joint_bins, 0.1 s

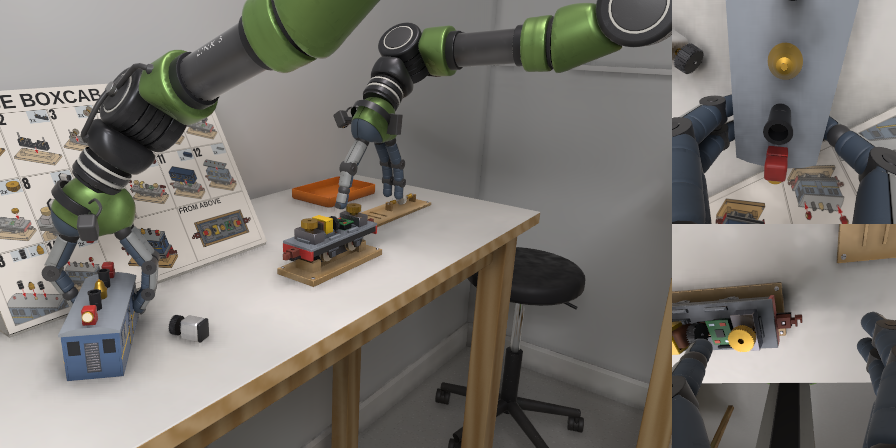R joints -5 15 69 45 -81 91, 552 -88 94, 0 9 -100, -3 -100 -9, 126, tips 0 -72 145, 12 71 146, -12 71 146. L joints 7 33 32 -39 -43 -114, 642 333 33, -5 -1 -100, 66 75 -4, 51, tips 0 32 145, 12 -37 147, -12 -37 147. Torso joints 844. Base. Camera 26 689 351, 58 -76 -31, -79 -61 2

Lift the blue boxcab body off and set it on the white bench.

128 128 128 128 128 128 255 128 128 128 128 128 128 128 128 128 128 127 132 130 126 125 112 128 129 128 128 127 128 128 127 128 128 128 128 128
